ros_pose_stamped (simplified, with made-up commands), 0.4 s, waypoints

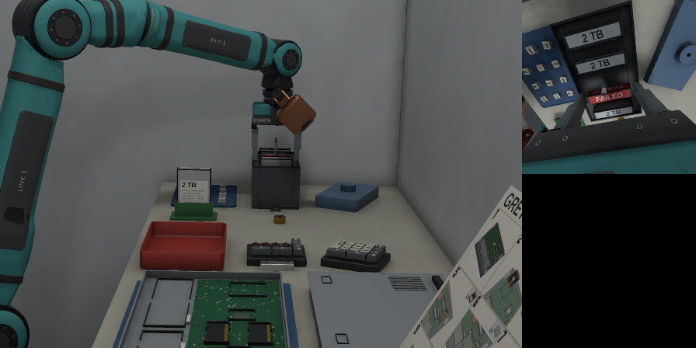R 697 293 114, 0 0 -100, 98 -20 0, 84. Camera 227 -1626 501, 22 95 -21, 98 -22 2
pose: {position: {x: 0.6967, y: 0.2932, z: 0.1136}, orientation: {x: -0.775, y: -0.632, z: 0.000, w: 0.000}}
gripper: {position: 0.0844}

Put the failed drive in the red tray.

pose: {position: {x: 0.6966, y: 0.2928, z: 0.1133}, orientation: {x: -0.774, y: -0.633, z: 0.000, w: -0.003}}
gripper: {position: 0.0634}
